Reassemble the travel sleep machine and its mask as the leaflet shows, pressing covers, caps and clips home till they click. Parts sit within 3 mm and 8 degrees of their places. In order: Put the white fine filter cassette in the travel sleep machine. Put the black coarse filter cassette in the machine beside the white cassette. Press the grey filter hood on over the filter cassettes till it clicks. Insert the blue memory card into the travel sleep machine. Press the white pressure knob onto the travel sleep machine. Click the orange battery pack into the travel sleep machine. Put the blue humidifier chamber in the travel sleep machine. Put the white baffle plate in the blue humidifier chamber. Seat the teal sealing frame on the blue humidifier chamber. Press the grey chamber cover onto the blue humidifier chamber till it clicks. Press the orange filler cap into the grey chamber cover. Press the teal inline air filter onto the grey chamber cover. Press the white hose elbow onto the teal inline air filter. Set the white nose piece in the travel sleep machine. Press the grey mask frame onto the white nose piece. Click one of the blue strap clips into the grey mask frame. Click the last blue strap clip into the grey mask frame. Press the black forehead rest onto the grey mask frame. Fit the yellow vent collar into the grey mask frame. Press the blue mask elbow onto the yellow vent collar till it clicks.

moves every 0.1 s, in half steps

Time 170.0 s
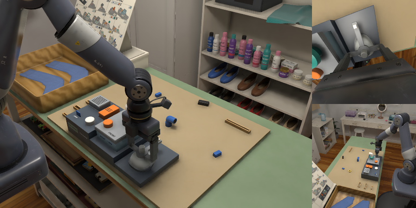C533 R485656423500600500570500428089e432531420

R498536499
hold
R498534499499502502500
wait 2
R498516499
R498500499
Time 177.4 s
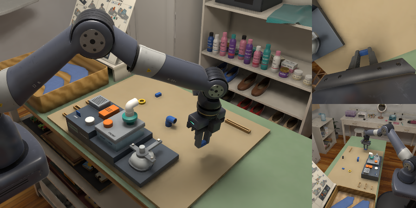C533 R529657434494600508582500557025e458558424

R384420493499490502500
R384434493499490502500
R384458493499490502500
R385482491500490500500
R387498491502490501500
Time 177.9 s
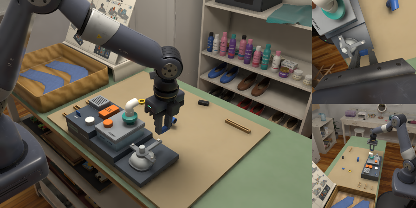C533 R497643432494600507576500565025e434533422

R393508491501490503500
R411526493499492502500
R438540496
R467536497499498502500
R486524497
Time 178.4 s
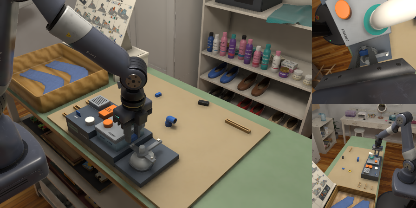C533 R477650431493599507573500569025e426528422

R496512499
hold
hold
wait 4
R502500501
hold
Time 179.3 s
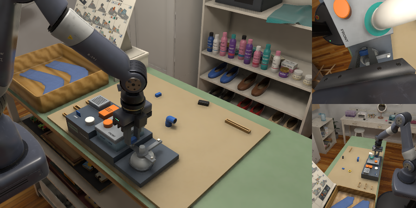C533 R477652431492599507572501569025e427528422

hold
hold
R498502499
R499504497
R501508498
R500512500
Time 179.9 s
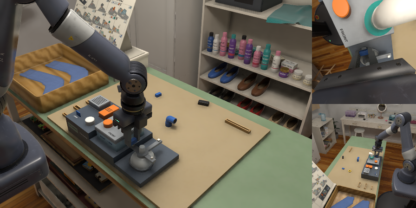C533 R477653431492599507572501569025e428529422

R498516499
R498514499
R498508499
R500502500
hold
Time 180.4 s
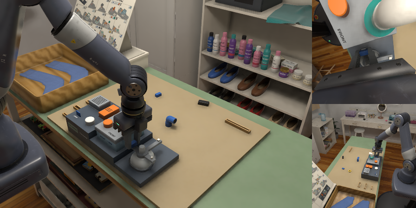C533 R477655431492599507572501569025e430530422

hold
R501508498
R501514496
R504520495499500497500
R504526495
R504526493
hold
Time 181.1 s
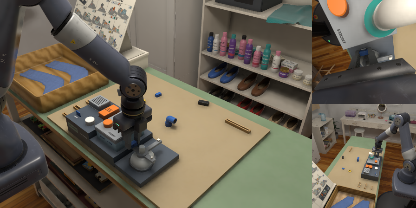C533 R477656431493599507572500569025e430530422

hold
R504516495
R501508496
R501502498500498500500
R501498498
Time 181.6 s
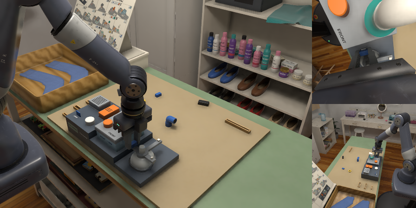C533 R477655431492599508572500569025e430530422

R500494500
R500490500
hold
hold
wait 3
R498502499
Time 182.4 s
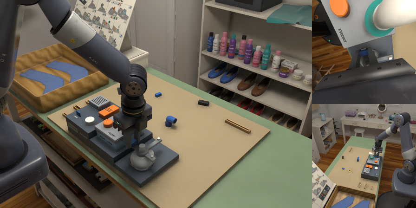C533 R477654431492599507572500569025e429530422

R498506499
hold
R501502498500500500510
R501502498500500500509
hold
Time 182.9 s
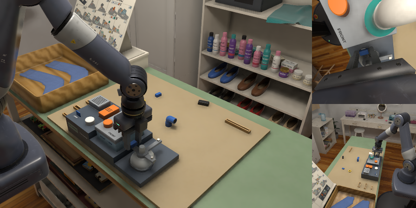C533 R477655431492599507572500569034e430530422

hold
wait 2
R498490499500500500504
R498476499
R498452499
R499430502
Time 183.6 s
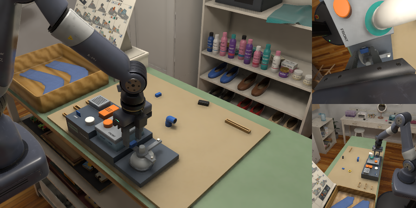C533 R477650431492599507572500569038e426528421

R499418502
R500412506
R506414525500502500500
R512424553498502499500
R517450582498504499500
